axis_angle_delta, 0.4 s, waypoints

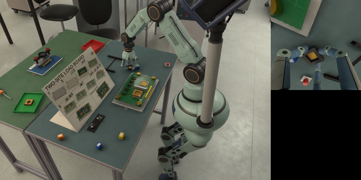R 418 -245 19, 0 0 -100, 97 -26 0, 40, tips 0 -32 145, 16 6 141, -26 23 145. Base. Camera 106 986 987, 15 -71 -68, -98 -21 1

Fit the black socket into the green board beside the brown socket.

position: 0.0 0.0 0.5; gripper: 2.4; thumb: 0.0 2.8 -1.2; index: -1.4 0.0 -0.5; middle: 2.7 -3.7 -2.2
